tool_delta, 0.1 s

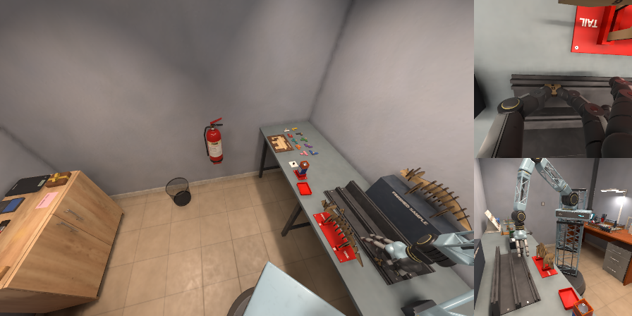R 733 926 193, -1 100 8, -22 -9 97, 5, tips 0 -13 175, 30 108 169, 0 15 177, -30 109 169. Base. Camera 979, 0 71 70, 100 0 0

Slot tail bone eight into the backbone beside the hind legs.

R500502482500500499495t500524487i500492505m500462479r500493504 B500500500
